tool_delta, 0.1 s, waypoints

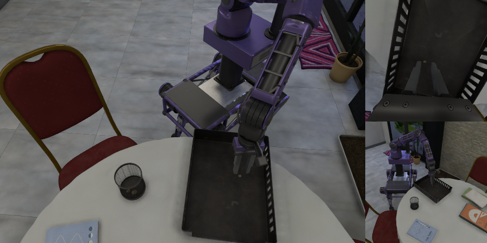R 184 744 371, 0 99 -14, -100 -1 -7, 26. Camera 799, 0 80 60, 100 0 0

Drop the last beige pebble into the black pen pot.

R499496503500501500500
